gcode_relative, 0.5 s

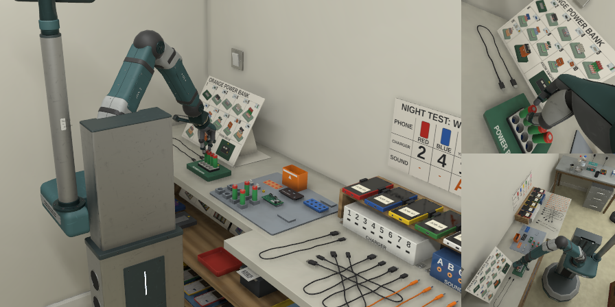R 317 -506 84, 0 1 -100, 42 -91 -1, 11, tips 16 29 124, 16 64 125, 6 45 64. Base. Camera -1553 620 960, 77 -51 -38, -55 -83 0

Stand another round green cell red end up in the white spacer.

G91 G1 X0.0 Y-0.1 Z8.9 A0.0 B0.0 C0.0 S13.6
M100 (thumb) -0.8 -1.8 0.1
M100 (index) -0.8 2.6 0.0
M100 (middle) 0.1 -1.4 4.9
